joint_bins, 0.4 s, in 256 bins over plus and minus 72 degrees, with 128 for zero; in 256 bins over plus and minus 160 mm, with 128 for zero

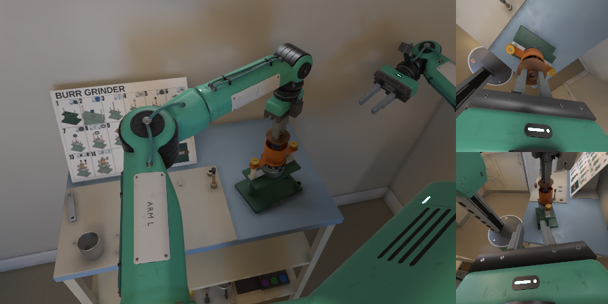R joints 93 47 -85 53 -31 107 -92, 665 -347 304, -31 82 -47, 93 36 1, 36. L joints 104 3 -92 67 103 -94 -75, 641 -78 263, 0 0 -100, 64 -77 0, 22. Torso joints 587. Base. Camera 26 197 841, 69 -15 -71, -18 -98 3

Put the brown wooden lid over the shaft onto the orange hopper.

128 128 128 128 128 128 128 83 127 128 128 129 127 129 128 1 128 128 128 128
